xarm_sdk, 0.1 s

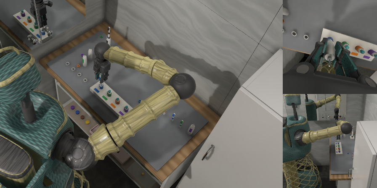R 589 -6 141, 1 0 -100, -28 -96 0, 24. Base. Camera -406 -568 1688, 54 17 -82, 47 -88 13
arm.set_servo_cartesian([589.1, -6.0, 141.4, -179.8, -0.4, -16.2])
arm.set_gripper_position(182)
base.move(0.0, 0.0, 0.0)

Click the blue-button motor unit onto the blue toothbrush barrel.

arm.set_servo_cartesian([589.3, -6.3, 138.2, -179.8, -0.4, -14.7])
arm.set_gripper_position(0)
base.move(0.1, 0.0, 0.0)
